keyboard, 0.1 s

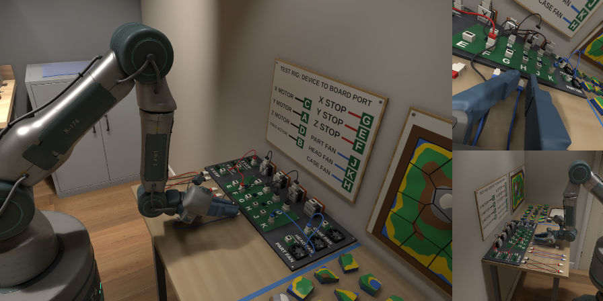R 48 597 698, 90 35 27, 35 -20 -91, 16. Base. Camera 628, 2 49 87, 100 -5 0

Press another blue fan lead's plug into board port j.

> d1 f1 w1
